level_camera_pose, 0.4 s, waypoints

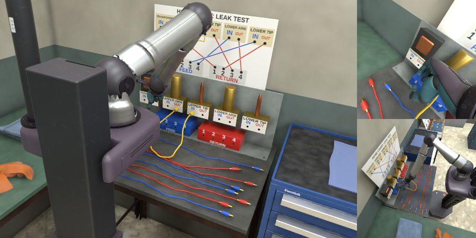R -104 637 1323, -21 96 17, 8 -16 98, 14, tips 17 26 107, 17 68 108, 6 43 74, -10 40 66, -22 39 59. Base. Camera 802, 2 47 88, 100 -5 0
R474659581479596517508484598014t500500500i500500500m500500500r500500500l500500500 B500500500

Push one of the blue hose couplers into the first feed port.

R460670583461591516541501591015t501500500l500501499
